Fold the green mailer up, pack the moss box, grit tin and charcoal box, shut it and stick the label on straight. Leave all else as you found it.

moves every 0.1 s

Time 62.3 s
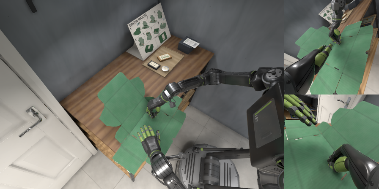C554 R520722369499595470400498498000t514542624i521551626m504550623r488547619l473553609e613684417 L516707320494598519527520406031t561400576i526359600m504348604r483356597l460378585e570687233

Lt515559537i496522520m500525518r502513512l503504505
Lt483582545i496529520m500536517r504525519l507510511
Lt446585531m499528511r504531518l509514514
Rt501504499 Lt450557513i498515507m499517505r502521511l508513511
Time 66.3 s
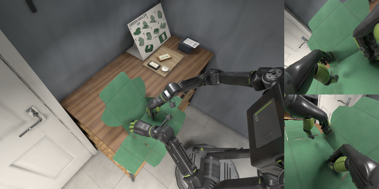C554 R519723369499595470400498498000t515542624i521551626m504549623r488546618l473553609e613684417 L498714346476596514583527452049t515486624i522422625m504421625r487420622l472418609e571697266

L494512517e493493509
L495512516
L498507511i499499500
L501502503
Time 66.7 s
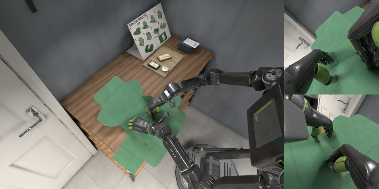C554 R519723369499595470400498498000t515542624i521551626m504549623r488546618l473553609e613684417 L496718351476596514583527452049t515486624i521422626m504421625r487420622l472418609e569695270

L503494492e497498489
L505487482e496498479
L504485476
L502487476i501499499
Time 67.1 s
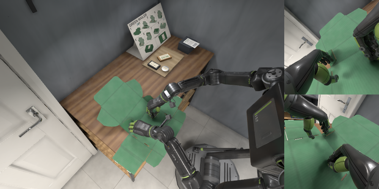C554 R519723369499595470400498498000t515542624i521551626m504549623r488546618l473553609e612684417 L498713343476596514583528452050t515486624i521421626m504421625r487420622l472418609e568694263

L498490478i501500499
L496492481500500499500
L494495484
L493496486
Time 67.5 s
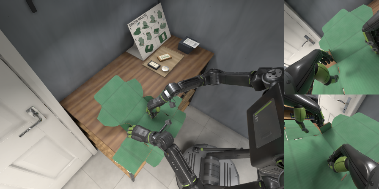C554 R519723369499595470400498498000t515542624i521551626m504549623r488545618l473553609e612684417 L496711335477596514583527452050t515486624i521421625m504421625r487420622l472418609e568693256

L493498488
L493498489
L495493487
L499484486
